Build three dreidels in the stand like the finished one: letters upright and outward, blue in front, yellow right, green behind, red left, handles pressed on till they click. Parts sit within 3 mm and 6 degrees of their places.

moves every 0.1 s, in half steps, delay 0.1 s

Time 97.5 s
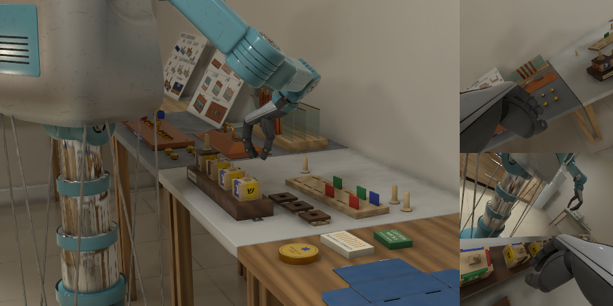C513 R518604700495600500427496568016t515532624i521562625m504563626e513537626 L408578797512599491415505448013t515467624i521440626m504439625e313514775

R588522513500608496500e470508471
R588522513499608497500e467518485
R588522516499608497500e462530501
R588522516497608496500e453550521
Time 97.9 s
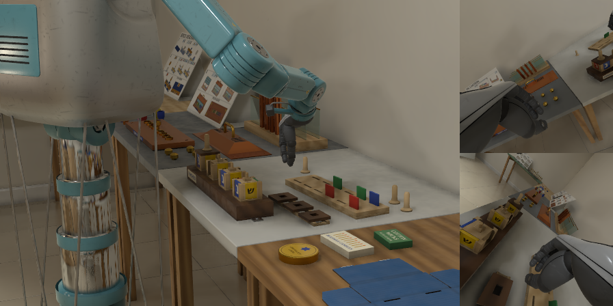C513 R537609703498600502496498600016t515532624i521562625m504563626e507539620 L408578797512599491415505448013t515467624i521440626m504439625e313514775

R588520516497608496500e440568548
R586520517497606496500
R579520516497600496500
R565516513498584499500
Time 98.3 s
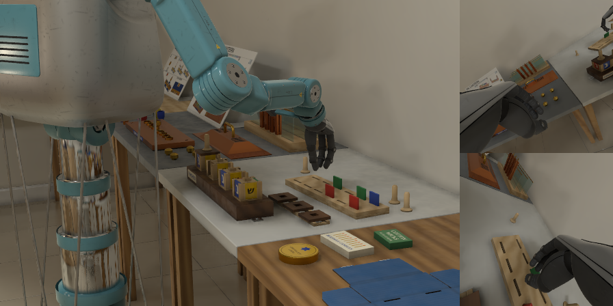C513 R555613706499600501566500575016t515532624i521562625m504563626e496551629 L408578797512599491415505448013t515467624i521440626m504439625e313514775

R549514509498564499500
R530516507496538498500
R513518505496520498500
hold
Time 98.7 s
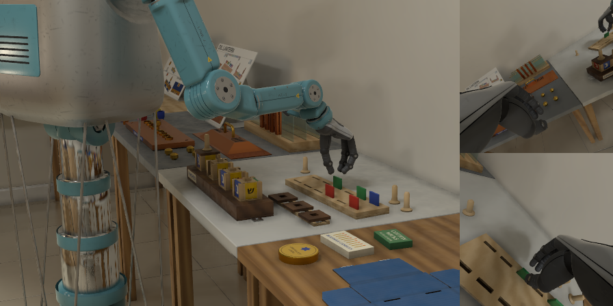C513 R564616707499600500590501543016t515532624i521562625m504563626e491559646 L408578797512599491415505448013t515467624i521440626m504439625e313514775

R501504503
hold
hold
hold
R499512502501500498500t500504500i500496500m500494499
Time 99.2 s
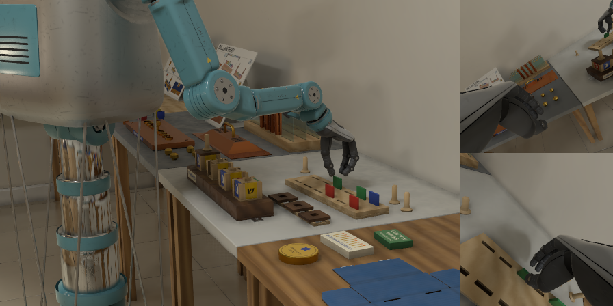C513 R565617707500600500591501542016t515532624i521562625m504563626e490559648 L408578797512599491415505448013t515467624i521440626m504439625e313514775

R499524502
R500528500i500495500m500495500
R500522500t500503500i500495500m500496500
Rt500503500i500495500m500496500
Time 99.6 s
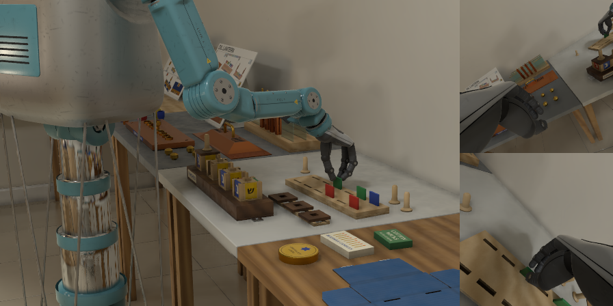C513 R565621708500600500591500542008t515535624i521559625m504557625e490559649 L408578797512599491415505448013t515467624i521440626m504439625e313514775

Rt500503500i500495500m500495500
Ri500495500m500495500
Rt500503499i499498499m500500499
Rt500507498i499497498m500499499
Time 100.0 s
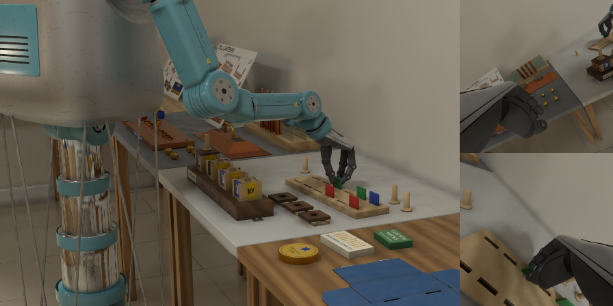C513 R564623708500600500591500542002t515536625i522554626m504554626e490559650 L408578797512599491415505448013t515467624i521440626m504439625e313514775

Rt501511496i499495497m500499498
R498486499
R494470499t501510497i500493498m501496498
R479462496
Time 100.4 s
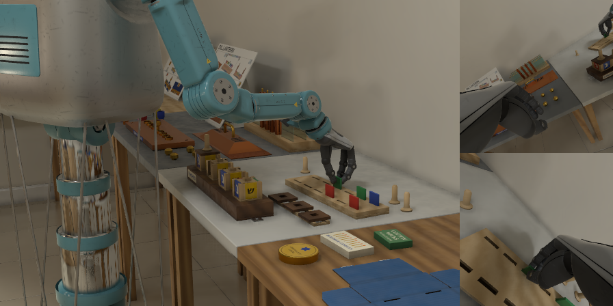C513 R564622708500600500591500542001t515538624i521554625m504555625e489559649 L408578797512599491415505448013t515467624i521440626m504439625e313514775

R462464496501502498500
R436470494
R412474491501504498500
R395472487501504498500e420508459
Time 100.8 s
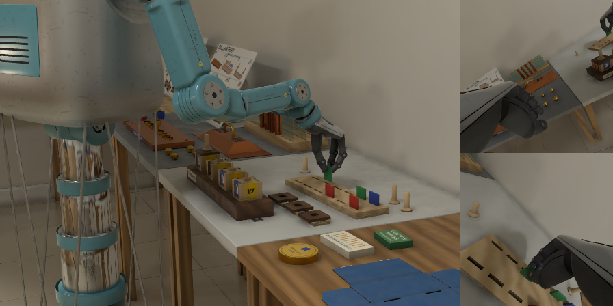C513 R556614707501600500591499541001t515538624i522553626m505554625e483561644 L408578797512599491415505448013t515467624i521440626m504439625e313514775

R384470486501506498500e425498448
R378470487501506498500e436488440
R378470487501506498500e446482439
R383472487500504500500e452480444
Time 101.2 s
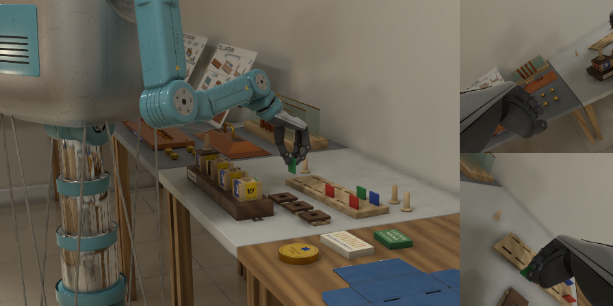C513 R533608704503600501593496537001t515538624i522553626m505554625e467561634 L408578797512599491415505448013t515467624i521440626m504439625e313514775

R391474489500504500500e462480451
R410480492500504500500e465482467
R432486492500504500500e474486476
R457496496e485492486
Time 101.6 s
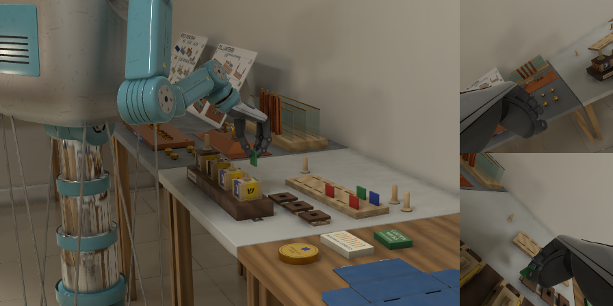C513 R511602702505600502594495534001t515538624i522553626m505554625e458557624 L408578797512599491415505448013t515467624i521440626m504439625e313514775

R479506498
hold
R498504499
hold
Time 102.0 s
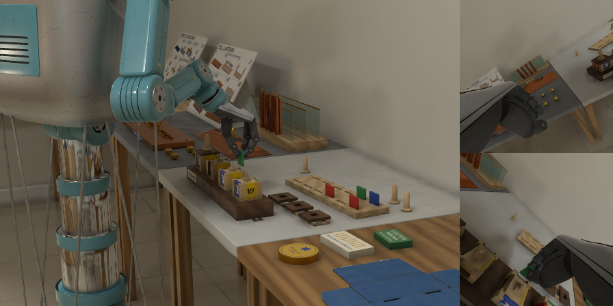C513 R505602701505600502594495533001t515538624i522553626m505554625e455555622 L408578797512599491415505448013t515467624i521440626m504439625e313514775

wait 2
R500502500
R500504500500502500500
R500508500502504501500
R501508503
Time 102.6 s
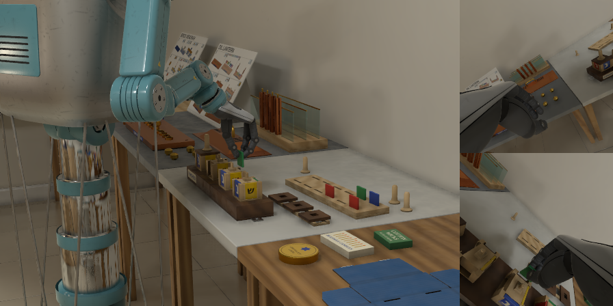C513 R505603701504600501594495533001t515538624i522553626m505554625e455555622 L408578797512599491415505448013t515467624i521440626m504439625e313514775

R500508500
R500506500
R500508500t502510497
R500508500
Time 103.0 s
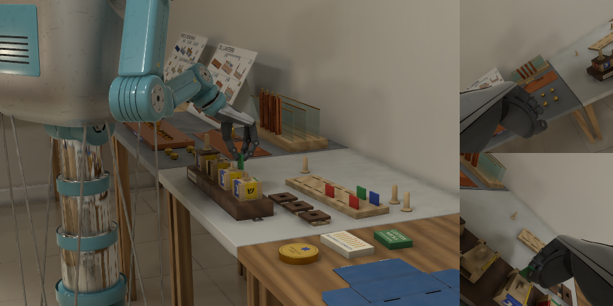C513 R505604701504600502595496531001t515538624i522553626m505554625e455555623 L408578797512599491415505448013t515467624i521440626m504439625e313514775

R500508500
R500508500
R500506500
hold
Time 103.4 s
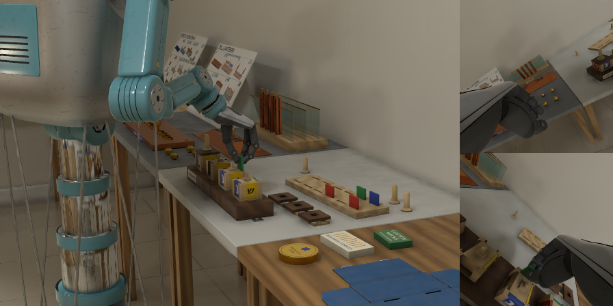C513 R505606701504600502595496531001t516538624i522554626m505554625e454556623 L408578797512599491415505448013t515467624i521440626m504439625e313514775

hold
R500500500500502500500t501507498i499495498m500497499
Rt500502499i500498499m500499499
R502502501t500499500i500501500m500501500
Rt500499500i500501500
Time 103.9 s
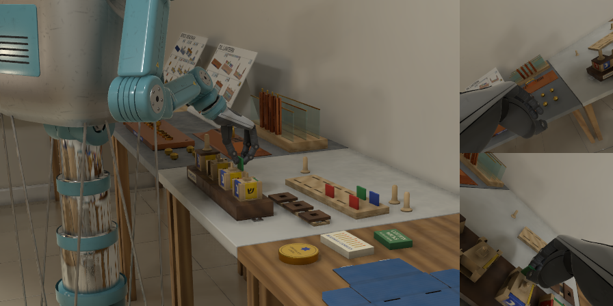C513 R505607701504600502595496531001t516538624i521554626m505554625e454556623 L408578797512599491415505448013t515467624i521440626m504439625e313514775

R502500501t500498500i500502500m500502500
R504496502t500498500i500503500m500503500
R504482500t500494500i500507500m500506500
R509468500t500496500
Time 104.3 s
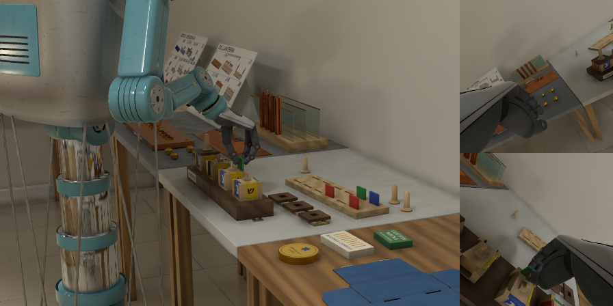C513 R505607701504600502595496530006t516536624i522556626m505556625e454556623 L408578797512599491415505448013t515467624i521440626m504439625e313514775

R524468497
R545480491500498500500
R573502485499494502500
R596524479499494502500e579494486
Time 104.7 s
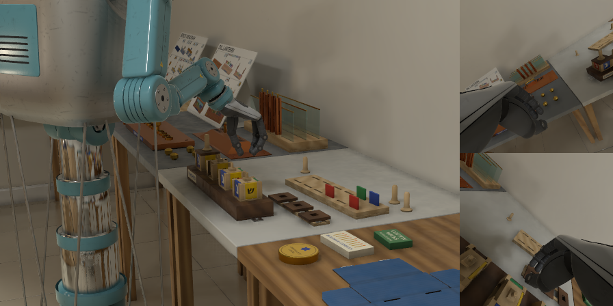C513 R510601700504600502595496531015t515532624i521562626m505561625e458556623 L408578797512599491415505448013t515467624i521440626m504439625e313514775

R617536474499492502500
R626540472498492504500
R629540472498492504500
R622538472499492502500
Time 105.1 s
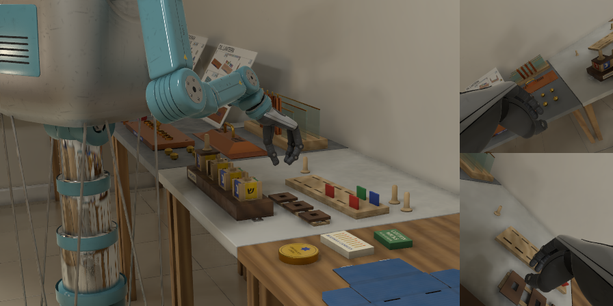C513 R533608695502600501593498536015t516532624i521562626m505562625e476554621 L408578797512599491415505448013t515467624i521440626m504439625e313514775

R601530478500494500500
R576524483500496500500
R546522490500496500500
R522520493
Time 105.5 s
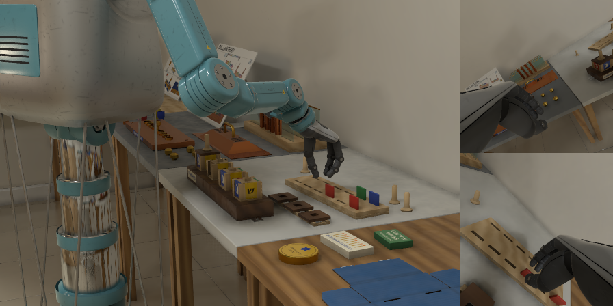C513 R555614691500600500591500540015t516532624i521562626m505562625e491551622 L408578797512599491415505448013t515467624i521440626m504439625e313514775

R506514496
hold
hold
hold
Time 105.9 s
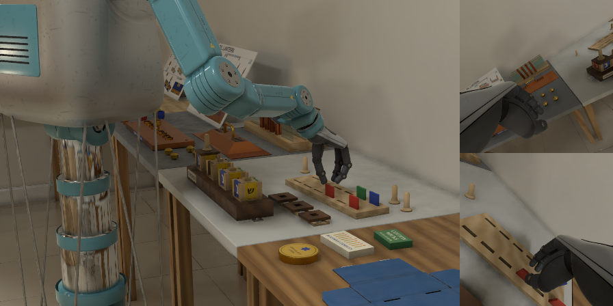C513 R558617690500600501591500542015t516532624i521562626m505562625e492550623 L408578797512599491415505448013t515467624i521440626m504439625e313514775

R499512502t500505500i500494500m499495500
R498524504
R499528502i500494500m500495500
R500522500498500499500t499504500i500493500m500495500
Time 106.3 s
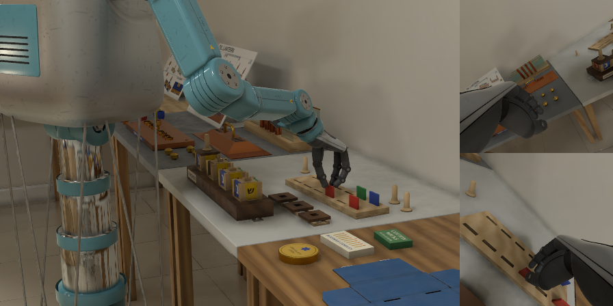C513 R557620690500600501591500541007t516535624i521557626m504558625e492551624 L408578797512599491415505448013t515467624i521440626m504439625e313514775

R498512499t499504500i500494500m500495500
Rt500504500m500495500
R500502500t501503499i499496498m500500499
Rt501507497i499494497m500499498
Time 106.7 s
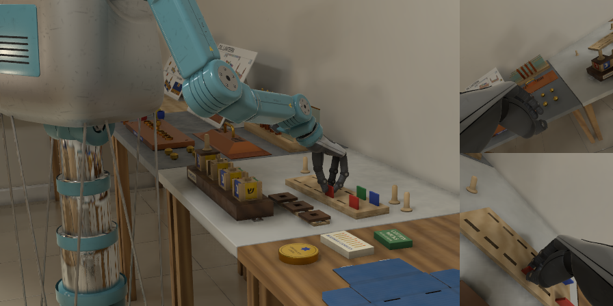C513 R557622690501600500591499541002t515537625i522553627m504554626e491552626 L408578797512599491415505448013t515467624i521440626m504439625e313514775

Rt501512496i499493497m500498498
R500498500t501511496i499493497
R500490500i499492497
R497478501500498500500m501497499
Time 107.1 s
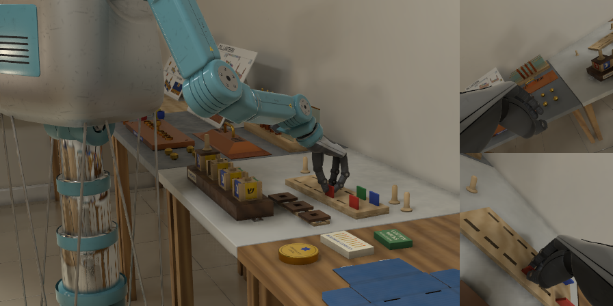C513 R557622690501600500591500541001t515538624i521553626m504554625e491552626 L408578797512599491415505448013t515467624i521440626m504439625e313514775

R485458503500490500500e514478469
R468438506500478500500e518464451
R444418512500460500500
R421408518500442500500
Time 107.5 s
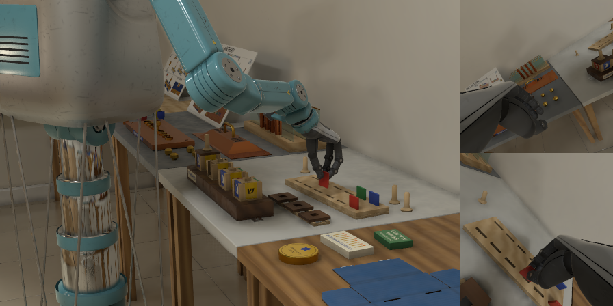C513 R553612691501600500586499551001t515538624i521553626m505554625e493548620 L408578797512599491415505448013t515467624i521440626m504439625e313514775

R396416523503426499500
R380432528502416501500
R370454530502410501500
R370474530504408502500
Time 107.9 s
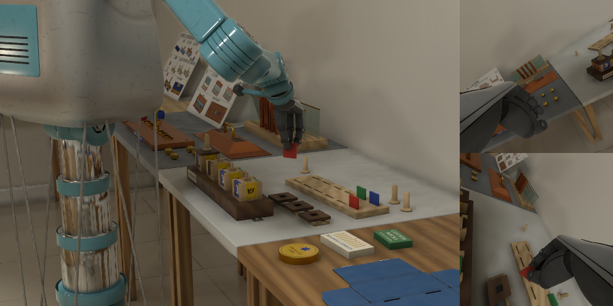C513 R531596696502600501547498588001t515538624i521553626m505554625e501531607 L408578797512599491415505448013t515467624i521440626m504439625e313514775

R375494528503412504500
R386506525503418504500
R407522520504432502500
R429536515502448501500
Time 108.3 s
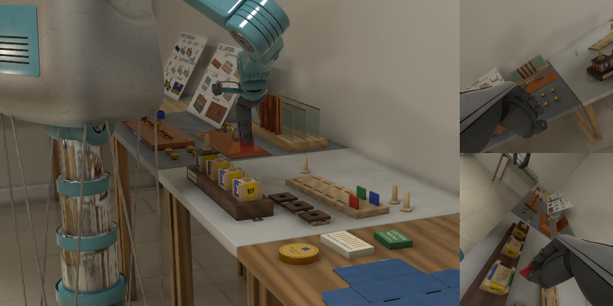C513 R505595702500600503488497599001t515538624i521553626m505554625e514520610 L408578797512599491415505448013t515467624i521440626m504439625e313514775

R454538510502466501500
R477530506501482503500
R490518502
hold
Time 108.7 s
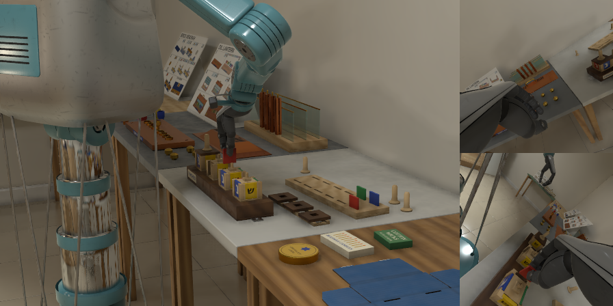C513 R497602704499600504467496594001t515538624i521553626m505554625e515525615 L408578797512599491415505448013t515467624i521440626m504439625e313514775

hold
hold
R502500501501500498500
R501504498504504497500
R501506498505506498500t503510497m500496498
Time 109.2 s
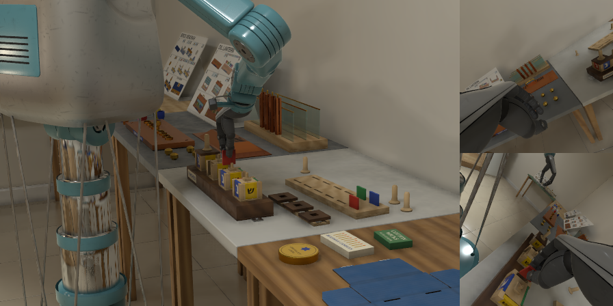C513 R497603704499600505467495594001t515538624i521553626m505554625e515526615 L408578797512599491415505448013t515467624i521440626m504439625e313514775

R500506500504504497500
R500508500
R500508500
R500508500
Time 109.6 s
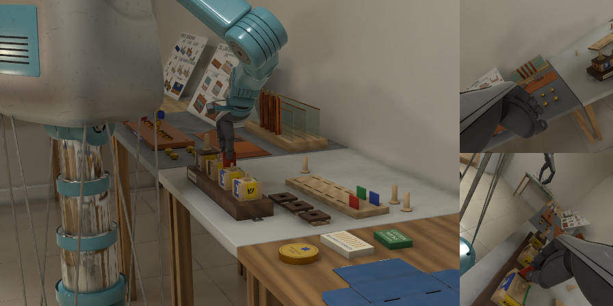C513 R497604704501600507470494595001t516538624i521553626m504554625e513527614 L408578797512599491415505448013t515467624i521440626m504439625e313514775

R500508500
R500508500
R500510500
hold
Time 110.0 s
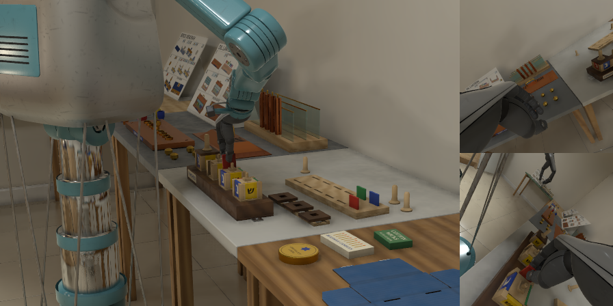C513 R497605704500600507470494595001t516538624i521553626m504554625e513528614 L408578797512599491415505448013t515467624i521440626m504439625e313514775

R502498501
hold
hold
hold
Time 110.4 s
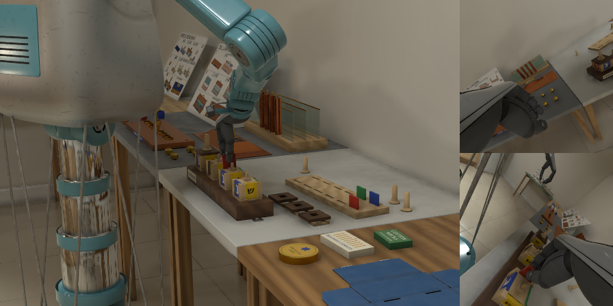C513 R497606704501600507470494595001t516538624i521553626m504554625e513528614 L408578797512599491415505448013t515467624i521440626m504439625e313514775

hold
hold
R501500498499498502500
R501502498499496506500t500511497i500493498m500497499
R504504500499496511500
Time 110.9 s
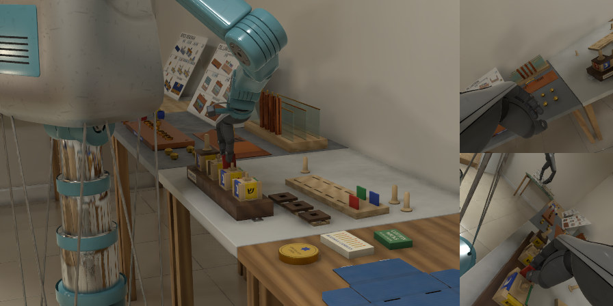C513 R497606704499600506469494595001t516538624i521553626m504554625e513527614 L408578797512599491415505448013t515467624i521440626m504439625e313514775

R504506500
hold
R500502500
hold
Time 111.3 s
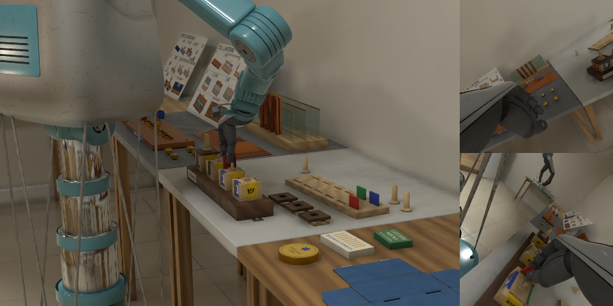C513 R497606704495600506468493594001t516538624i522553626m504554625e516526616 L408578797512599491415505448013t515467624i521440626m504439625e313514775

hold
Rt501510496
Rt500505498i499497498m500498499
Rt500499500i500501500m500501500
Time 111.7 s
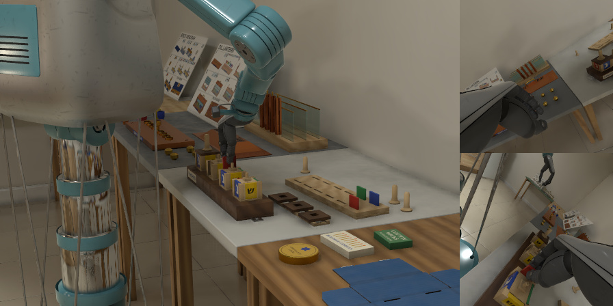C513 R497607704495600506468493594001t516538624i522553626m504554625e516526616 L408578797512599491415505448013t515467624i521440626m504439625e313514775

R500502500500502500500
R499502502t500498500i500502500m500502500
Rt500498500i500502500m500502500
R501496503t500497500i500503500m500504500
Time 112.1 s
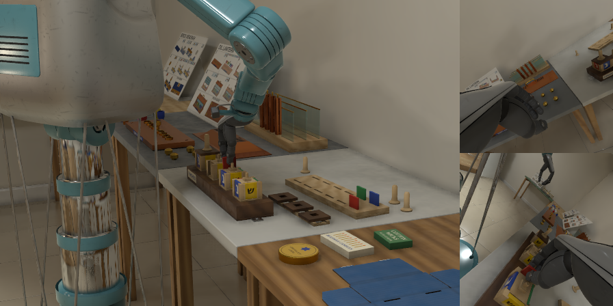C513 R497607704495600506469493595005t516536624i522555626m504556626e515527616 L408578797512599491415505448013t515467624i521440626m504439625e313514775

R500484504t500494500i500508500m500506500
R503470504t500496500
R515464497500508500500t500498500i499504499
R532470490500518500500
